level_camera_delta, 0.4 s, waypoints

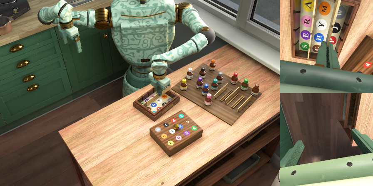R -390 908 1268, 1 100 1, 72 0 -69, 110. L 58 1130 1123, 0 100 0, 70 0 -71, 3. Base. Camera 1237, -3 71 71, 100 4 0

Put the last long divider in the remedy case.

R500500500500500500500 L500530500500500500497 B500500500
